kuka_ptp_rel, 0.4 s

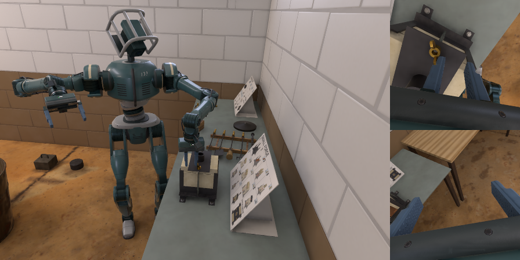R joints 78 83 -62 129 -109 52 32, 486 -274 415, 79 30 -54, 36 -93 0, 110. L joints 79 31 -80 68 -101 91 29, 578 213 201, 1 1 -100, -13 -99 -1, 32. Torso joints 421. Base. Camera 1485 -28 826, -86 24 -44, 26 97 2

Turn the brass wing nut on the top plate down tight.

L: PTP_REL {A1 0.02, A2 1.74, A3 0.21, A4 -1.08, A5 0.20, A6 -0.19, A7 -2.80}
L: GRIP(32.0)
